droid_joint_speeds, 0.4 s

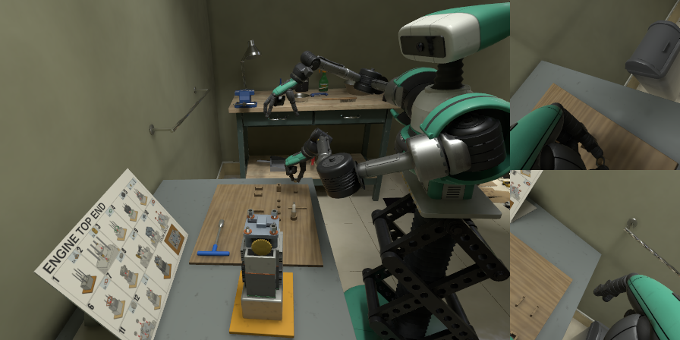R joints 92 68 -67 113 76 -78 35, 508 -245 321, 0 1 -100, 98 17 1, 96, tips 15 -13 123, 23 104 125, 6 106 125, -10 40 66, -22 39 59. L joints 71 -3 -89 83 31 -77 73, 445 -191 66, -1 1 -100, -96 29 1, 2, tips 15 -34 124, 16 -57 126, 7 -45 64, -10 -43 57, -22 -42 52. Torso joints 279. Base. Camera 355 891 646, 21 -87 -44, -98 -21 -4

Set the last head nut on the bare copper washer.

[0.00, 0.00, 0.00, 0.00, 0.00, 0.00, 0.00, 0.00, 0.000, 0.000, 0.000, 0.000, 0.000, 0.000, 0.000, 0.000, 0.000, 0.000, 0.000, 0.000, 0.000, 0.000, 0.000, 0.23, 0.02, 0.13, 0.16, 0.23, -0.20, -0.03, 1.00, 0.000, 0.000, 0.000, 0.000, 0.000, 0.000, 0.000, 0.000, 0.000, 0.000, 0.000, 0.000, 0.000, 0.000, 0.000, -0.001, 0.000, 0.000, 0.000]
